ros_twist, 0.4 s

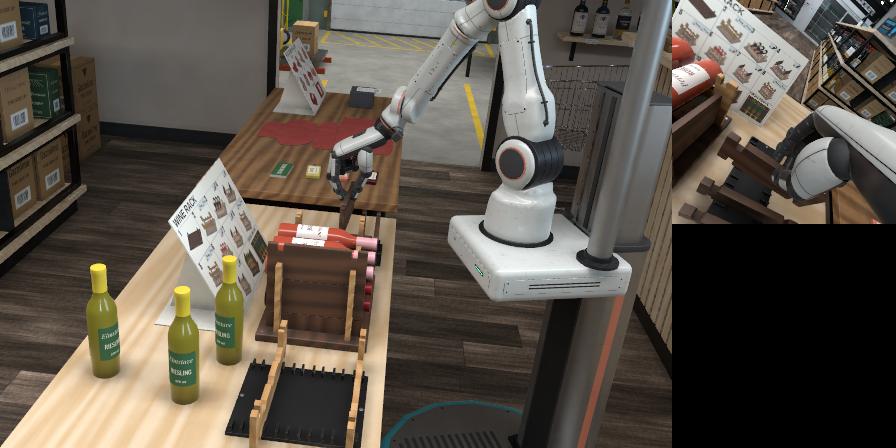R 378 -373 184, 2 0 -100, 94 -33 2, 5, tips 22 52 176, 34 79 178, 7 79 178, -14 59 81, -31 59 73. Base. Camera 796 1380 897, -20 -89 -41, -98 19 6

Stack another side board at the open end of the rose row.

twist: {linear: {x: 0.043, y: 0.025, z: 0.137}, angular: {x: 0.02, y: 0.02, z: -0.31}}
gripper: {position: 0.000}
thumb: {thumb_x: 0.000, thumb_y: 0.000, thumb_z: 0.000}
index: {index_x: 0.000, index_y: 0.000, index_z: 0.000}
middle: {middle_x: 0.000, middle_y: 0.000, middle_z: 0.000}
ring: {ring_x: 0.001, ring_y: 0.004, ring_z: -0.002}
little: {little_x: -0.001, little_y: 0.002, little_z: -0.001}
cmd_vel: {linear: {x: 0.000, y: 0.000}, angular: {z: 0.000}}
